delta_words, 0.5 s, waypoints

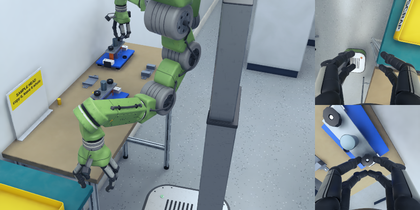R -172 853 1850, 0 100 0, -57 0 82, 23, tips 18 -20 146, 18 19 146, -18 7 142, -18 -6 142. L -166 849 807, 0 100 0, -99 0 17, 60, tips 18 38 147, 18 -38 147, -18 -38 147, -18 38 147. Base. Camera 1836, 1 57 82, 100 -2 0

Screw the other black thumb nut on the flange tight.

R right 1 up 1 near 2 cw 7 open 3t500497500i500501500m500502500r500498500 L right 0 tipaway 0 open 1i500500500m500500500r500500500 B500500500
